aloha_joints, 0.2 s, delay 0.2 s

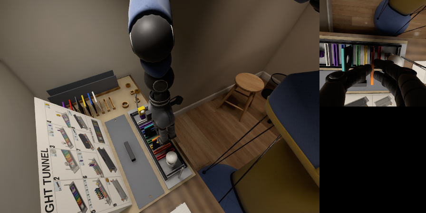R joints 103 43 -120 136 -64 -6 67, 504 -173 155, -3 8 -100, -37 92 9, 0, tips 0 -12 175, 15 10 178, -15 11 177. Torso joints 835. Base. Camera 549 94 663, -9 -62 -78, -99 13 1
[1.802, 0.750, -2.087, 2.375, -1.121, -0.106, 1.163, 0.00, 0.000, -0.012, 0.175, 0.015, 0.010, 0.178, -0.015, 0.011, 0.177, 0.835, 0.000, 0.000, 0.000]

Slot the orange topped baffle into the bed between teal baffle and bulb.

[1.793, 0.743, -2.085, 2.386, -1.117, -0.130, 1.194, 0.00, 0.000, 0.005, 0.167, 0.015, -0.004, 0.172, -0.015, -0.002, 0.172, 0.835, 0.000, 0.000, 0.000]
